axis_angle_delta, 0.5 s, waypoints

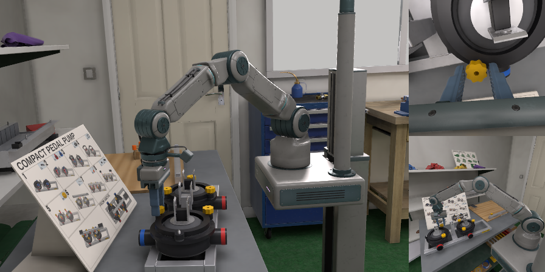R 530 447 976, 0 0 -100, 24 97 0, 33. Base. Camera 466 1494 1399, -6 -97 -22, -100 7 -4

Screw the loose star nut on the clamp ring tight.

position: 0.0 0.0 0.0; rotation: 0.01 0.01 1.00 18.0; gripper: 0.0
base: 0.0 0.0 0.0
